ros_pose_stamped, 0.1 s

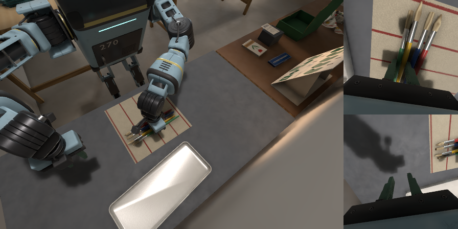R 559 -369 147, 0 0 -100, 0 100 0, 35. L 559 -88 17, 0 -1 -100, -100 -1 0, 25. Base. Camera 814 -210 660, -37 31 -88, 58 81 5
right_pose: {position: {x: 0.5592, y: -0.3689, z: 0.1471}, orientation: {x: 0.000, y: -1.000, z: -0.001, w: 0.000}}
right_gripper: {position: 0.0354}
left_pose: {position: {x: 0.5590, y: -0.0878, z: 0.0174}, orientation: {x: 0.710, y: -0.704, z: 0.005, w: 0.003}}
left_gripper: {position: 0.0245}
base: {forward: 0.0000, left: 0.0000, turn_left: 0.000}

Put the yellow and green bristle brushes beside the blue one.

right_pose: {position: {x: 0.5593, y: -0.3690, z: 0.1469}, orientation: {x: 0.000, y: -1.000, z: 0.000, w: 0.000}}
left_pose: {position: {x: 0.5560, y: -0.0878, z: 0.0175}, orientation: {x: 0.710, y: -0.704, z: 0.004, w: 0.003}}
left_gripper: {position: 0.0395}
base: {forward: 0.0000, left: 0.0001, turn_left: 0.000}
